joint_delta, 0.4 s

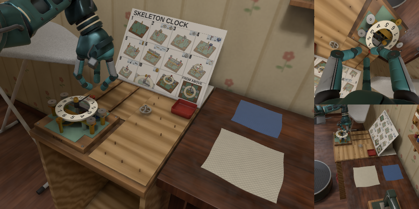R joints -34 14 85 -36 -99 -89, 431 177 910, 1 10 -100, -48 88 8, 25, tips 0 -22 152, 17 10 152, -17 10 152. Torso joints 824. Base. Camera 169 -356 1263, 56 59 -58, 76 -64 9

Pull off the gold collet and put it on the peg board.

R410443576469530395487t500499501i501500501m499500501 B500500500
